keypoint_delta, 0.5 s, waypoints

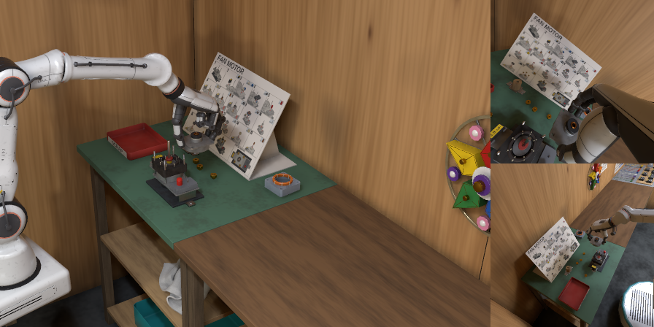R -127 1031 1972, 1 100 1, 83 -2 56, 77, tips 21 16 177, 34 114 178, 9 114 178, -14 60 80, -31 59 72. Camera 1217, 1 49 87, 100 -2 0

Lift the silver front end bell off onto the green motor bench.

R605581468514501508491500492t501519498i499490499m500490498r500500500l501500500
